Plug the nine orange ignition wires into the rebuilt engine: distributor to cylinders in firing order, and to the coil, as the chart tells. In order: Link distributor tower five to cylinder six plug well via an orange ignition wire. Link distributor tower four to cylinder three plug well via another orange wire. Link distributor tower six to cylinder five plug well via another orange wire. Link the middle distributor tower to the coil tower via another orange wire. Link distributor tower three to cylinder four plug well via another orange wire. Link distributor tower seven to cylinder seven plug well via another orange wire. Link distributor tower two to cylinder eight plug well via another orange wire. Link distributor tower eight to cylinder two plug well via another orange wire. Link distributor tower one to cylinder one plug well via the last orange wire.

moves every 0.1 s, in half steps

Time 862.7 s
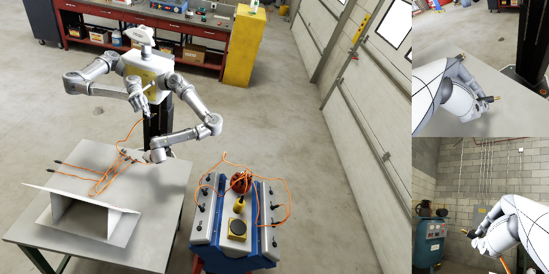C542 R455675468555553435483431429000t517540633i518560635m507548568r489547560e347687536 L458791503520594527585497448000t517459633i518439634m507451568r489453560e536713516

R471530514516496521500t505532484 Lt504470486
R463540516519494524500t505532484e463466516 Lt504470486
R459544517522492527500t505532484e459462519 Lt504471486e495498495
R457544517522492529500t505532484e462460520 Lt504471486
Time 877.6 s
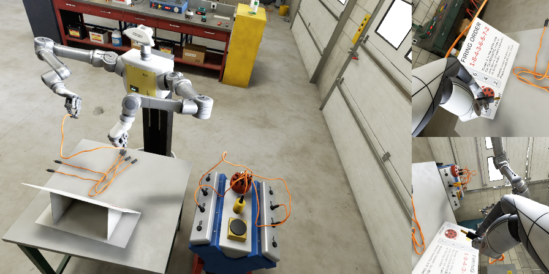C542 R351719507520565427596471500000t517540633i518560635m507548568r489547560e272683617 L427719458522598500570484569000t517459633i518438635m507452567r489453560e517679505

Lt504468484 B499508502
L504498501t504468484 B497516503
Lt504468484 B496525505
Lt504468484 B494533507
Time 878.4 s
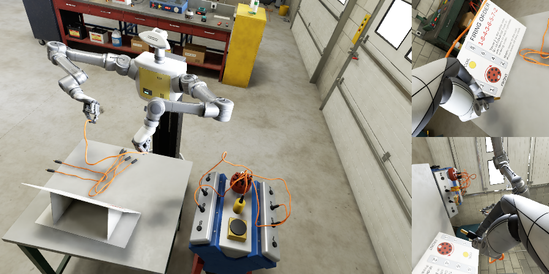C542 R380719500522565427596471503000t517540633i518560635m507548568r489547560e298683607 L458719455522598501568484572000t517459633i518438635m507452567r489453560e546679505

Lt504468484 B489563513
Lt504468484 B488567515
Lt504468484 B488570515
Lt504468484 B487573516
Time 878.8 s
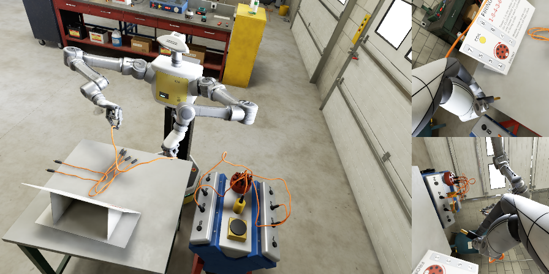C542 R413719494525565428595471507000t517540633i518560635m507548568r489547560e326683598 L493719451522598502565484575000t517459633i518438635m507452567r489453560e579679505

Lt504468484 B487573516
Lt504468484 B487573516
Lt504468484 B488573515
Lt504468484 B488572515
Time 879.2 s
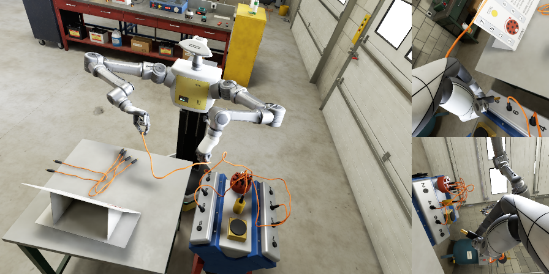C542 R450719488528565430595471511000t517540633i518560635m507548568r489547560e359683588 L531719450522598503561484577000t517459633i518438635m507452567r489453560e615679507

Lt504468484 B488569515
Lt504468484 B488566514
Lt504468484 B489562513
Lt504468484 B490557512
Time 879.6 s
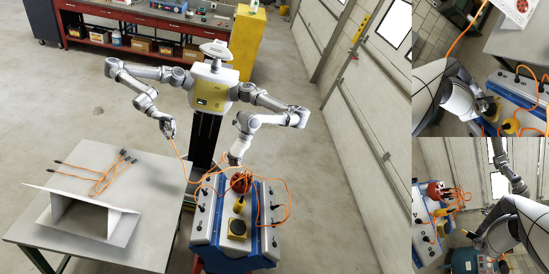C542 R484719485531565431595471515000t517540633i518560635m507548568r489547560e388683581 L567719449521598504558484580000t517459633i518438635m507452567r489453560e648679511

Lt504468484 B492551511
Lt504468484 B493545510
Lt504468484 B494538508
Lt504468484 B495530507
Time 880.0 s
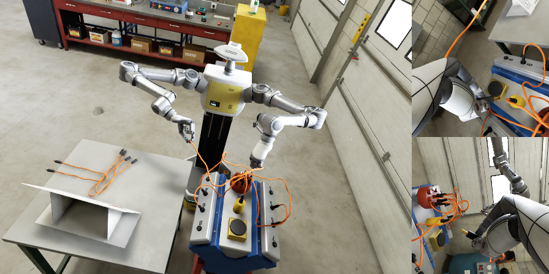C542 R508719483533565432594471518000t517540633i518560635m507548568r489547560e409683576 L592719450521598504556484581000t517459633i518438635m507452567r489453560e670679513

Lt504468484 B496522505
Lt504468484 B497515503
Lt504468484
Lt504468484
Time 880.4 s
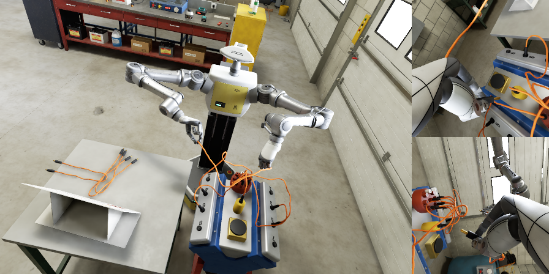C542 R516719483534565432594471519000t517540633i518560635m507548568r489547560e416683575 L600719451521598505555484582000t517459633i518438635m507452567r489453560e678679515

Lt504468484
Lt504468484
Lt504468484
Lt504468484
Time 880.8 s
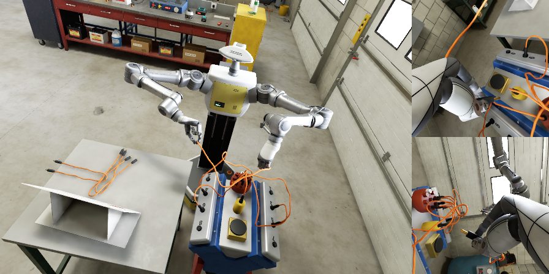C542 R515719483534565432594471519000t517540633i518560635m507548568r489547560e416683575 L599719451522598505555484582000t517459633i518438635m507452567r489453560e678679515

Lt504468484
Lt504468484
Lt504468484
Lt504468484
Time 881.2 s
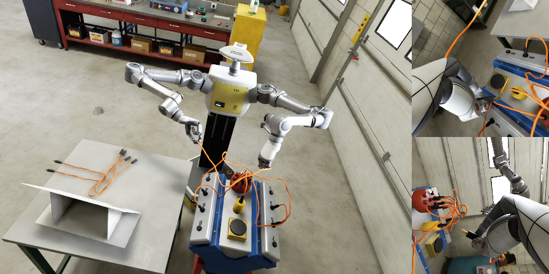C542 R515719483534565432594471519000t517540633i518560635m507548568r489547560e416683575 L599719451521598505555484582000t517459633i518438635m507452567r489453560e678679515

Lt504468484
Lt504468484
Lt504468484
Lt504468484
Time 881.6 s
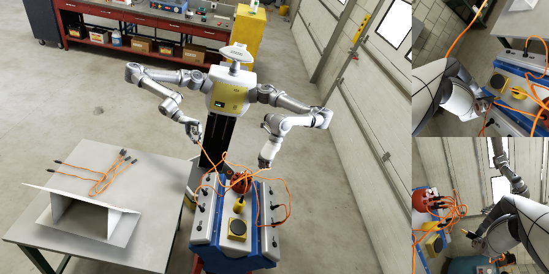C542 R515719483534565432594471519000t517540633i518560635m507548568r489547560e416683575 L599719451521598505555484582000t517459633i518438635m507452567r489453560e678679515

Lt504468484
Lt504468484
Lt504468484
Lt504468484
Lt504468484
Lt504468484
Lt504468484
Lt504468484
Lt504468484
Lt504468484
Lt504468484
Lt504468484
Lt504468484
Lt504468484
Lt504468484
Lt504468484
Lt504468484
Lt504468484
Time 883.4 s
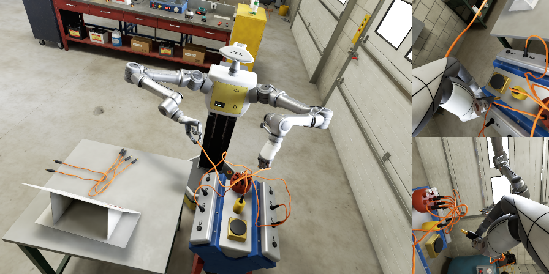C542 R515719483534565432594471519000t517540633i518560635m507548568r489547560e416683575 L599719451521598505555484582000t517459633i518438635m507452567r489453560e678679515

Lt504468484
Rt508533484 Lt504468484
Lt504468484
Lt504468484
Lt504468484
Lt504468484
Lt504468484
Lt504468484
Lt504468484
Lt504468484
Lt504468484
Lt504468484
Lt504468484
Lt504468484
Lt504468484
Lt504468484
Lt504468484
Lt504468484
Lt504468484
Lt504468484
Lt504468484
Lt504468484
Lt504468484
Rt508532484i506469483 Lt504468484
Rt508532484 Lt504468484
Rt508532484 Lt504468484
Rt508532484 Lt504468484
Rt508532484 Lt504468484
Rt508532484 Lt504468484
Rt508532484 Lt504468484
Rt508532484 Lt504468484
Rt508532484 Lt504468484
Rt508532484 Lt504468484
Rt508532484 Lt504468484
Rt508532484 Lt504468484
Rt508532484 Lt504468484
Rt508532484 Lt504468484
Rt508532484 Lt504468484
Rt508532484 Lt504468484
Rt508532484 Lt504468484
Rt508532484 Lt504468484
Rt508532484 Lt504468484
Rt508532484 Lt504468484
Rt508532484 Lt504468484
Rt508532484 Lt504468484
Rt508532484 Lt504468484
Rt508532484 Lt504468484
Rt508532484 Lt504468484
Rt508532484 Lt504468484
Rt508532484 Lt504468484
Rt508532484 Lt504468484
Rt508532484 Lt504468484
Rt508532484 Lt504468484
Rt508532484 Lt504468484
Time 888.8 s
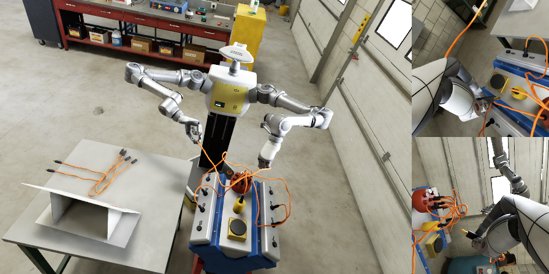C542 R515719483534565432594471519000t517540633i518560635m507548568r489547560e416683575 L599719451521598505555484582000t517459633i518438635m507452567r489453560e678679515

R509498504498498501500t508532484 L504502499498500501500t504468484
R522498507497494503500t508532484 L510510491496500501500t504468484
R546498509494488508500t508532484 L520524480492500502500t504468484
R569496511490482511500t508532484 L531538467488500503500t504468484
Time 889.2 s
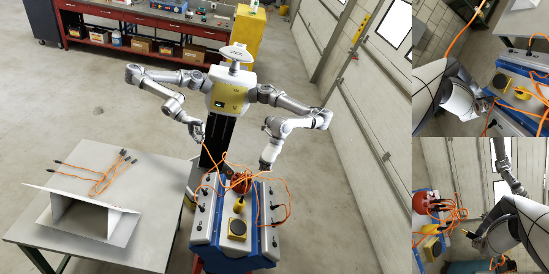C542 R521719484536564432593475526000t517540633i518560635m507548568r489547560e417683572 L602722448521598501555487582000t517459633i518438635m507452567r489453560e679681515

R586496513487478512500t508532484e525500438 L536546457486500504500t504468484
R590496514487476512500t508532484e532496432 L540550455486498504500t504468484
R588498514484476510500t508532484e537504428 L540552455485498504500t504468484
R589502516484474508500t508532484e536510431 L538552455482500503500t504468484
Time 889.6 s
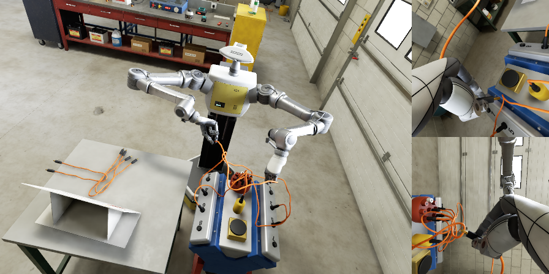C542 R540718486542560432589486543000t517540633i518560635m507548568r489547560e424683559 L610733437519598492555497584000t517459633i518438635m507452567r489453560e683688517

R587510517481476507500t508532484 L538552455482500503500t504468484
R584520513479480506500t508532484 L538552455485500504500t504468484
R582532514476484502500t508532484e539564436 L537552453485500504500t504468484
R580540514475490498500t508532484 L537552453482500503500t504468484
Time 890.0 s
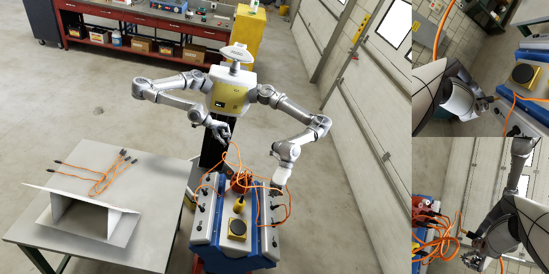C542 R558723489550552430582497556000t517540633i518560635m507548568r489547560e432689546 L618744427517597481555507584000t517459633i518438635m507452567r489453560e686696519

R578548515473498492500t508532484 L535552454482498503500t504468484
R574550516472506489500t508532484 L536552456485498504500t504468484
R565556512474512486500t508532484 L536552456485500504500t504468484
R551564507475518484500t508532484 L538552455482500503500t504468484
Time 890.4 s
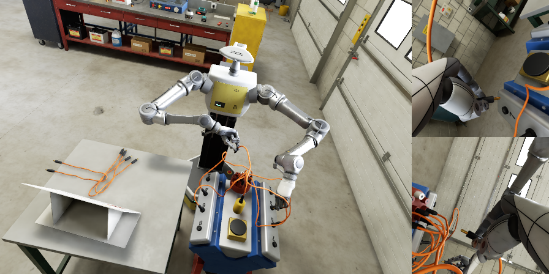C542 R573734490549535420585501553000t517540633i518560635m507548568r489547560e443725538 L626755416515594471554516583000t517459633i518438635m507452567r489453560e688705521

R538576504477522483500t508532484 L537552453482500503500t504468484
R529584501479524485500t508532484 L535552454483500505500t504468484
R523586492480524487500t508532484 L534552454483500505500t504468484
R518584483480524489500t509532484 L535552454482498503500t504468484
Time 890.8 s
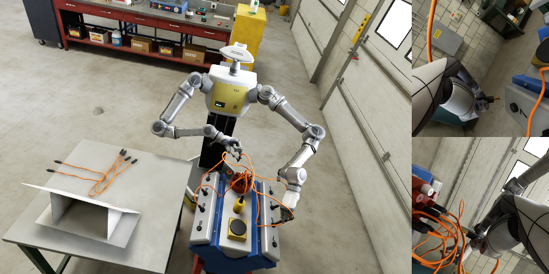C542 R579750489539519410592498539000t517540633i518560635m507548568r489547560e459763551 L634766406513591461553527580000t517459633i518438635m507452567r489453560e686716521

R513576478485522491500t509532484 L534554454482498503500t504468484
R507564480490516494500t509532484 L532556457482500503500t504468484
R503548487493510498500t509532484 L529558459485500504500t504468484
R498532494t509532484 L525558462485498504500t504468484
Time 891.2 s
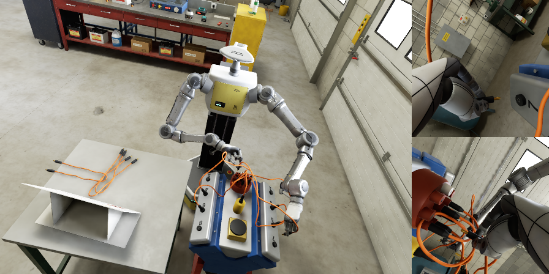C542 R581762485530512405595497530000t517540633i518560635m507548568r489547560e470780564 L641778396512587451552536577000t517459633i518438635m507452567r489453560e682728521

R496518499t509532484 L514552474486498502500t504468484
R496506501499500498500t509532484 L501544487t504468484
R497500503t509532484 L493530496t504468484
Rt509532484 L490518501496500501500t504468484
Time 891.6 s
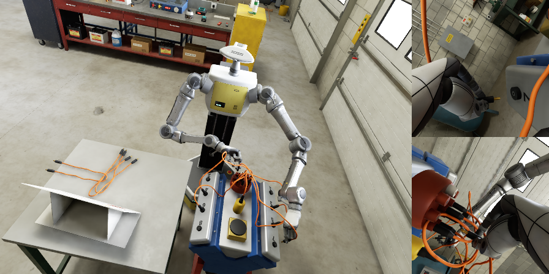C542 R581763485530511405595497530000t517540633i518560635m507548568r489547560e471781566 L642787393512584447552540576000t517459633i518438635m507452567r489453560e675739521

Rt509532484 L492506502t504468484
Rt509532484 L495502503t504468484
Rt509532484 Lt504467484
Rt509532484 Lt504467484
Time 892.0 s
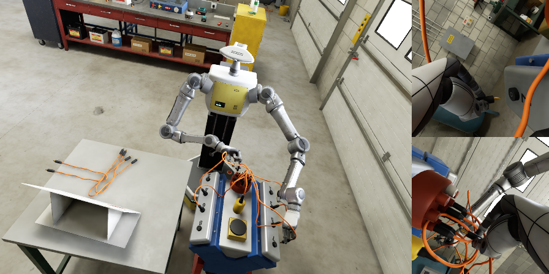C542 R581763485530512405595497530000t517540633i518560635m507548568r489547560e471781566 L641788393512584446552541575000t517459633i517438636m507452567r489453560e674741521

Rt509532484 Lt504467484
Rt509532484 Lt504466484
Rt509532484 Lt504466483
R497498503t509532484 L497496503t504466483i507537480
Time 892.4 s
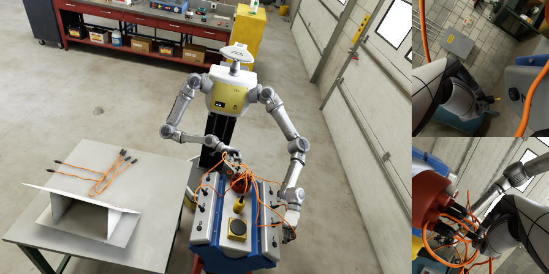C542 R581763485530512405595497530000t517540633i518560635m507548568r489547560e471781566 L641788393512584446551541575000t517460634i517437636m507452567r489453560e674741521

Rt509532484 Lt504465483
Rt509532484 Lt504465483
Rt509532484 Lt504465483
Rt509532484 Lt504465483
Rt509532484 Lt504464483
Rt509532484 L497498503t504464483
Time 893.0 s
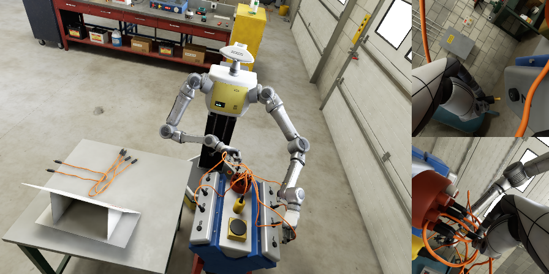C542 R580763485530512405595497530000t517540633i518560635m507548568r489547560e471781567 L641788393512584446551541575001t517461634i517436636m507452567r489453560e674741521

R497504503t509532484 L492502502502500499500t504464483
R497512503t509532484 L488506503t504464483
R499520502498500501500t509532484 L482510503t504464483
R501524504t509532484 L481514505501502498500t504464483
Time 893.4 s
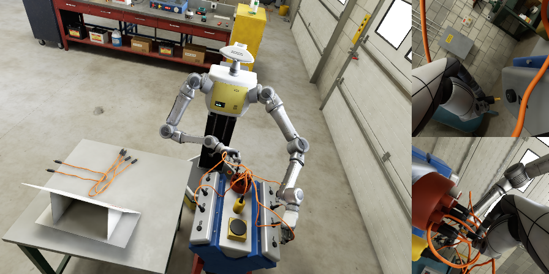C542 R580766485530511405595497530000t517540633i518560635m507548568r489547560e471782568 L639789393512584447552540576001t517461634i517437636m507452567r489453560e672742520

R499526504496500501500t509532484 L483514505t504464483
R499526502t509532484 L488510503t504464483
R499526502t509532484 L489510505t504464483
R499524502498500501500t509533484 L491508504t504464483
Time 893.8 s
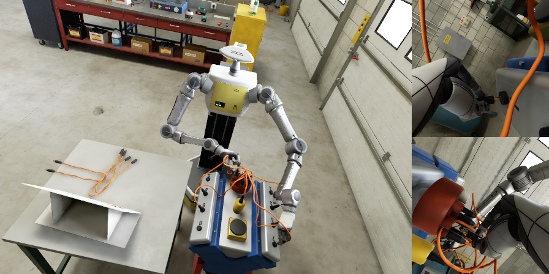C542 R580771485530510405595498530000t517540633i518560635m507548568r489547560e472784572 L637792393512584448553539575001t517461634i517437636m507452567r489453560e670744520

R497522505t509533484 L493504504t504464483
R497516503t509533484 L495500503t504464483
R499512502t509533484 L497500503t504464483
R499510502t509533484i507467482 Lt504464483
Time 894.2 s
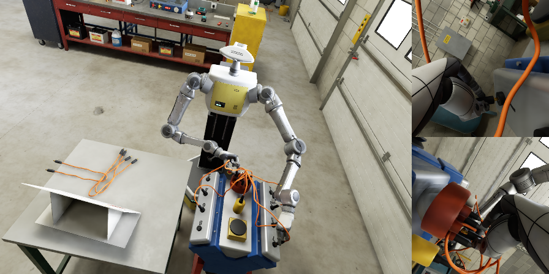C542 R580775485530509405595499530000t517539634i518562635m507548568r489547560e473785574 L636794393512584448553539575001t517461634i517436636m507452567r489453560e669745520

R499508502t509534484 Lt504464483
R498504501t509534483 Lt504464483
R498502501t509534483 Lt504464483
Rt509535483 Lt504464483
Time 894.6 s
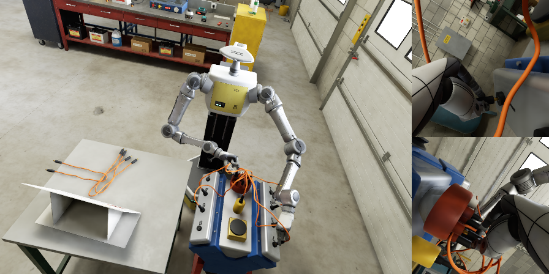C542 R580776485530509405595498530001t516538634i517562635m507548568r489547560e473786575 L636794393512584448553539575001t517461634i517437636m507452567r489453560e669745520

Rt509535483 Lt504464483
Rt509535483i507467483 Lt504464483
Rt509535483 Lt504464483
Rt509535483 Lt504464483
Rt509535483 Lt504464483
Rt509535483i507466482 Lt504464483
Rt509535483 Lt504464483
Rt509535483 Lt504464483
Rt509535483 Lt504464483
Rt509535483 Lt504464483
Rt509535483 Lt504464483
Rt509535483 Lt504464483
Rt509535483 Lt504464483
Rt509535483 Lt504464483
Rt509535483 Lt504464483
Rt509535483 Lt504464483
Rt509535483 Lt504464483
Rt509535483 Lt504464483
Rt509535483 Lt504464483
Rt509535483 Lt504464483
Rt509535483 Lt504464483
Rt509535483 Lt504464483
Rt509535483 Lt504464483
Rt509535483 Lt504464483
Rt509535483 Lt504464483
Rt509535483 Lt504464483
Rt509535483 Lt504464483
Rt509535483 Lt504464483
Rt509535483 Lt504464483
Rt509535483 Lt504464483
Rt509535483 Lt504464483
Rt509535483 Lt504464483
Rt509535483 Lt504464483
Rt509535483 Lt504464483
Rt509535483 Lt504464483
Rt509535483 Lt504464483
Rt509535483 Lt504464483
Rt509535483 Lt504464483
Rt509535483 Lt504464483
Rt509535483 Lt504464483
R499500502t509535483 Lt504464483
Rt509535483 Lt504464483
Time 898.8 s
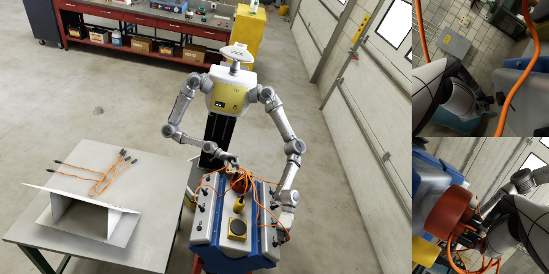C542 R580777485530509405595498530001t516538634i517562636m507548568r489547560e473786575 L636794393512584448553539575001t517461634i517437636m507452567r489453560e669745520

R497504503t509535483 L496502501t504464483
R497512503t509535483 L492508502t504464483
R499518502t509535483 L488512503t504464483
R498518501t509535483 L486516504t504464483
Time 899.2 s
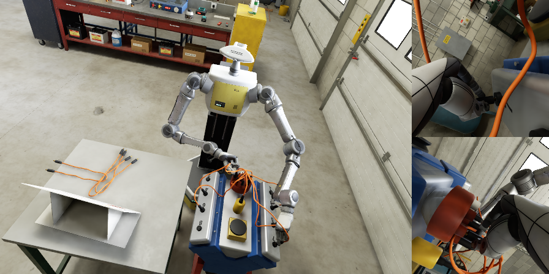C542 R580778485530509405595498530001t516538634i517562635m507548568r489547560e473786576 L635795393512584447553539575001t517461634i517437636m507452567r489453560e668746520

R498518501t509535483 L488514503t504464483
R498520501t509535483 L486516504t504464483
R498522499t509535483 L486518502t505464483
R498522499t504535483i507466481 L486518502t505464483
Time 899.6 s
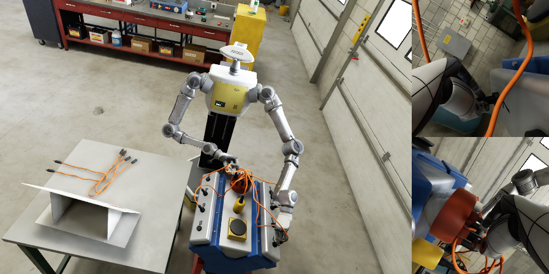C542 R580780485530508405595499530001t516538634i517562635m507548568r489547560e474787577 L634795393513584447552540575001t517461634i517437636m507452567r489453560e667747520

Rt504535483 L488516501t505464483
Rt504535483 Lt505464483
R498512501t504535483 L492510502t505464483
R498506501t504535483 L494506502t505464483
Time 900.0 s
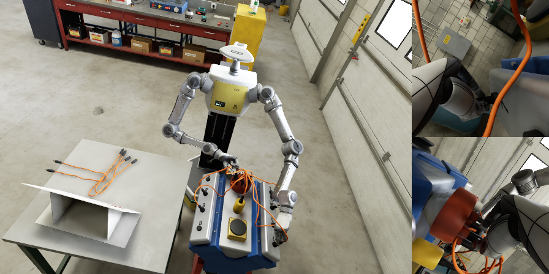C542 R580780485530508405595499530001t516538634i517562635m507548568r489547560e474787577 L634796393513584447553540575001t517461634i517437636m507452567r489453560e666748520

R498502501t504535483 L496500501t505464483
R498496501t504535483 L500496500t505464483
R498494501t504535483 L500494500t505464483
Rt504534483 Lt504464483
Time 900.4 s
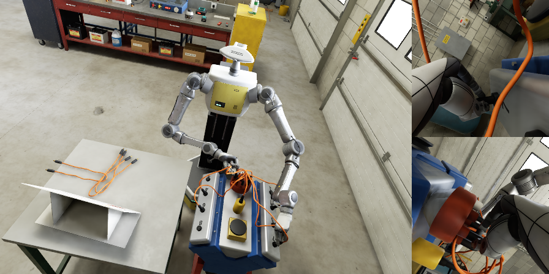C542 R580779485530510405595498530001t516538634i517562635m507548568r489547560e473787576 L634796393512584448553539575001t517461634i517437636m507452567r489453560e668747520

Rt504534483i507465481 Lt504463483
Rt504534484 Lt504463483
Rt504534484 Lt504463483
Rt504534484 Lt504463482i507538480
Rt504530487i506470485 Lt504464483
Rt501513496i502487495 Lt503471487i505531485m500500502r500501502
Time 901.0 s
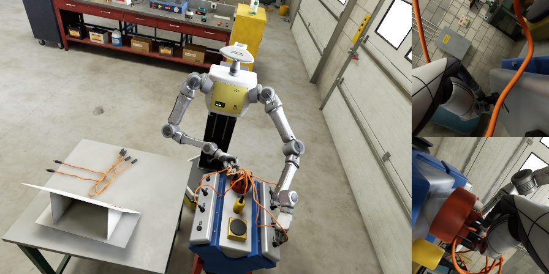C542 R580779485530510405595498530001t516538634i517562635m507548568r489547560e473786576 L634796393512584448553539575001t517461634i517437636m507452567r489453560e668747520

Rt500499500i500501500 Lt501490496i502512495m500503504r500503506
Lt499506500i499494499m499501510r500501507
Lt498510500i498491499m499501510r500503508
Rt500500499i500500499 Lt498511500i498490499r500501508
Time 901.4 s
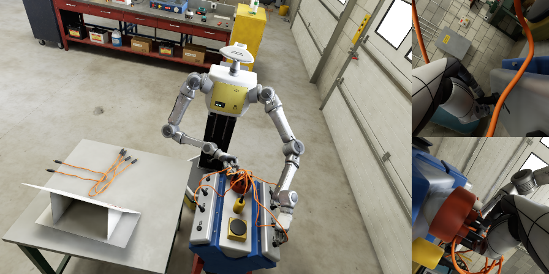C542 R580779485530510405595498530005t516536634i517564636m507548568r489547560e473786576 L634796393512584448553539575010t515468634i517431635m506453578r489457569e668747520

Rt500498500i500501500 Lt499507500i499493500r500501507
Rt499495500i499505500m500500502r500499502 Lt500502500i500498500m500500502
Rt499491500i499510500m500499505r500497506 Lt500499500
Rt499494500i499507499m500497506r500497507
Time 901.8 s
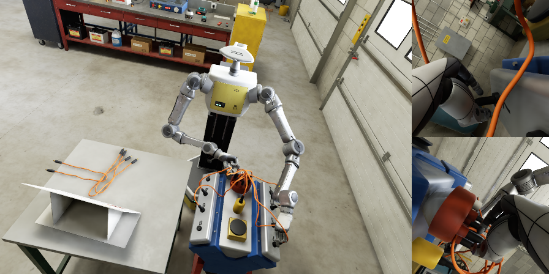C542 R580779485530509405595498530014t515529634i517571636m507548571r489545564e473786576 L634796393512584448553539575016t515472634i517427635m507453580r489457574e668747520

Ri500504500m500499507r500498507
Rr500499505
Rt500501500m499501505r500500504 Lr500499499
Rm499500502r500500502
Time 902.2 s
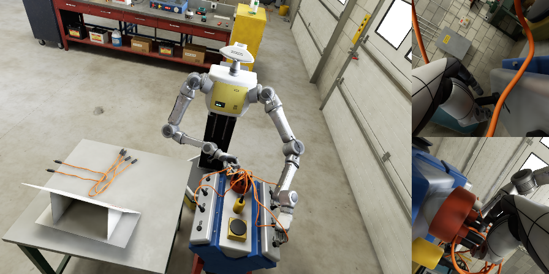C542 R580779485530510405595498530016t515528634i517574636m507547578r489544571e473786576 L634796393512584448553539575016t515472634i517427635m507454580r489456573e668747520

Rm500500502
Rm500500502 Lr500500499
hold
R496496509 L496492507
R492494519 L493486514
R489486530 L490472523r501500499
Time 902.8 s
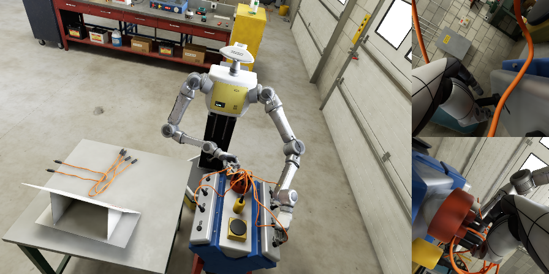C542 R579778487530510405595498530015t515529634i517574636m507547580r489544571e473787577 L634794394512584448553539575016t515472634i517427635m507453580r489456572e669747521

R487478537e488502518 L485458531e529482507
R487460538 L490448534499504498500e538468504
R491440536 L498446532499510496500
R493424529 L510454532500520494500r499500500
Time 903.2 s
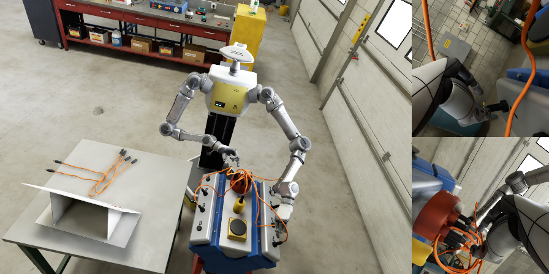C542 R577771494530509405595499530015t515529634i517574636m507547580r489544571e469786579 L632785400512584447555539574016t515472634i517427635m507453580r490456571e677741524

R495416520 L518470537499528490500
R496416517502500501500 L525482539499534488500r499500501
R493418520505500503500 L527486540500538485500
R484424527512500505500 L529486540500538485500
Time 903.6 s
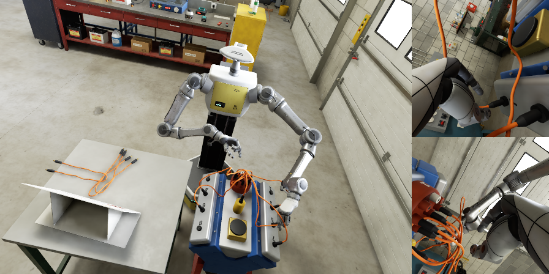C542 R576752498530513405595499530015t515529634i517574636m507547580r489544571e466780569 L637781408506582444576533556016t515472634i517427635m507454580r489457571e688727526

R476434533519498508500e473448435 L530486542501538487500
R478452533519498510500e477452444 L524490535502528491500
R484468525517500508500e482458455 L520490528500518494500
R493476520512500507500e457412429 L512494522501512496500
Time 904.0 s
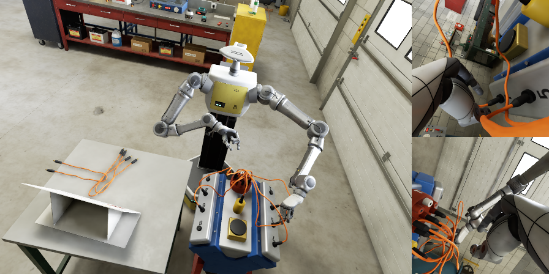C542 R572744503530525408595501531015t515529634i517574636m507547580r489544571e461771558 L641779414502582443586528543016t515472634i517427635m507453580r489456572e693712527

R492480519512500505500e418334393 L511494520501510498500
R490482519512498505500e414266378 L511494518501508498500
R484482517512498505500e437230392 L511492520501508496500
R486482518514500505500e475216411 L512490524499506498500
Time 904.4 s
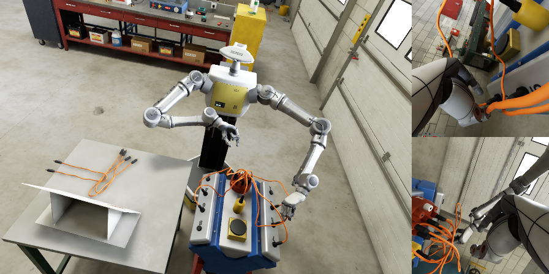C542 R570740507528533410595503531015t515529634i517573636m507547580r489544571e448730536 L644778418500582443590525537016t515472634i517427635m507453580r489456572e695707529

R484480519514500505500e509218440 L515488527500504500500
R486480518514500507500e541236467 L518492530500502500500
R484480517515500509500e558258491 L518488528
R486482516517500508500e573288510 L516492531500502500500
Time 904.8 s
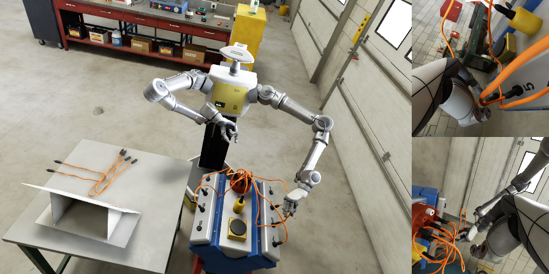C542 R568737510527540412595503530015t515529634i517573636m507547580r489544571e455678527 L647776423499582443590526535016t515472634i517427635m507453580r489456572e699705533

R484478517517502508500e581304526 L518488530
R479474522519504510500e602300552 L523488540
R477468529521506511500e611302577 L532482550
R473464532524506514500e589334597 L534480559
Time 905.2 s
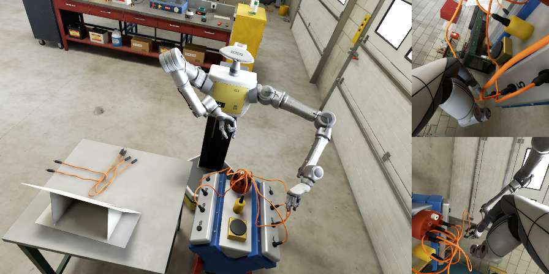C542 R563731515522553418596505529015t515529634i517573636m507547580r489544571e473638537 L653773432499582443590525535016t515472634i517427635m507453580r489456572e704702541

R462462530529510515500e531382604 L525468564503500503500
R449464526533512516500e470430599 L508456564504500507500
R434472517535514514500e430470587 L480438559507498513500
R426478509535514514500e418494575 L456428553511496518500
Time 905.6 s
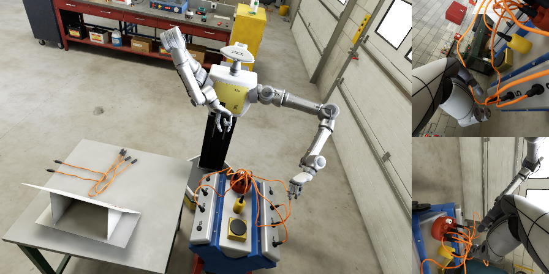C542 R552725520510571431597508522015t515529634i517573636m507547580r489544571e470621557 L653763444494584445588530537016t515472634i517427635m507454580r489456572e710694551

R424482503536516511500 L444422548514496521500
R425484499536516511500 L442422548514498523500
R425486499534518510500 L442422548516498521500
R423488499533518508500e436532539 L442420548516498521500
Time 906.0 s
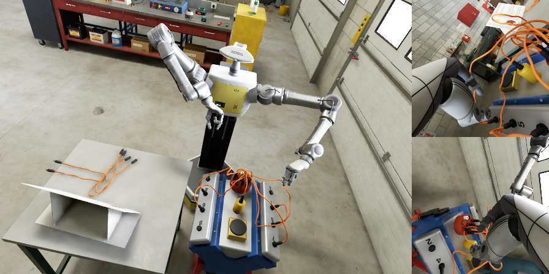C542 R537723520498586449599510513015t515529634i517573636m507547580r489544571e453624570 L641747454483587454582539542016t515472634i517427635m507454580r489456572e711683557

R421488498533520506500e429546531 L442418548516496521500
R416490495534520504500e431552528 L438422547516496521500
R416490495533522502500e437556527 L433426544517496518500
R418490496533522500500e440558524 L430434541519496518500
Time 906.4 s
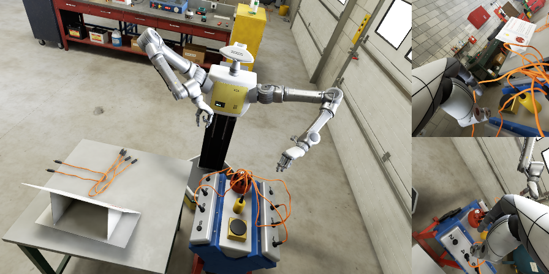C542 R521721520491595471600510501015t515529634i517573636m507547580r489544571e438634577 L627732463472588463574545550016t515472634i517427635m507454580r489456572e710674561

R418490496532520498500e444562523 L418448534519496518500
R419490498531520494500e448562524 L406462527521494515500
R419492498531518492500e453562525 L398474520522492513500
R423492497529516491500e462556520 L395480517521490511500
